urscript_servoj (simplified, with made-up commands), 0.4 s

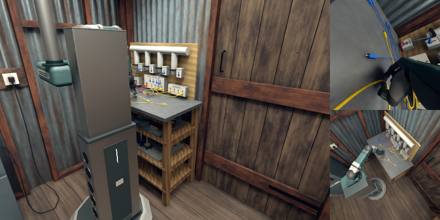R joints 59 78 80 -21 -30, 385 -544 860, -18 -28 -94, 82 -58 2, 0, tips 18 35 107, 20 50 108, 6 44 66. Torso joints 859. Base. Camera -873 389 1325, 65 -67 -35, -72 -70 1
servoj([1.0267, 1.3636, 1.4024, -0.3585, -0.5263])
rq_move(255)
set_thumb([0.018, 0.035, 0.107])
set_index([0.020, 0.050, 0.108])
set_middle([0.006, 0.044, 0.066])
set_torso([0.859])
set_base([0.000, 0.000, 0.0000])

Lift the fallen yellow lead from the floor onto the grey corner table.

servoj([1.0061, 1.3927, 1.3099, -0.2783, -0.4592])
rq_move(254)
set_thumb([0.018, 0.038, 0.105])
set_index([0.020, 0.047, 0.107])
set_base([0.000, 0.000, 0.0001])
